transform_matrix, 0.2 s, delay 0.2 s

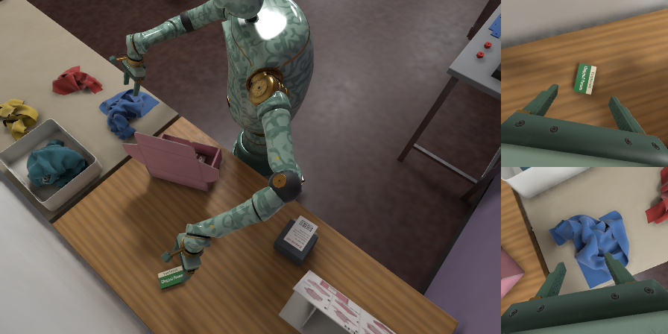R 539 -192 153, 38 17 -91, 41 -91 0, 72. L 441 604 131, 42 5 -90, 11 -99 -1, 94. Base. Camera 288 979 1334, -11 -49 -86, -97 23 0
right matrix: 0.826 0.412 0.384 0.539 0.375 -0.911 0.171 -0.192 0.421 0.003 -0.907 0.153; gripper: 0.072
left matrix: 0.900 0.106 0.424 0.441 0.092 -0.994 0.053 0.604 0.427 -0.009 -0.904 0.131; gripper: 0.094
base: 0.000 0.000 0.000

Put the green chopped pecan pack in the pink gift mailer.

right matrix: 0.826 0.412 0.385 0.539 0.375 -0.911 0.171 -0.192 0.421 0.003 -0.907 0.153
left matrix: 0.900 0.105 0.423 0.485 0.092 -0.994 0.050 0.607 0.426 -0.005 -0.905 0.065
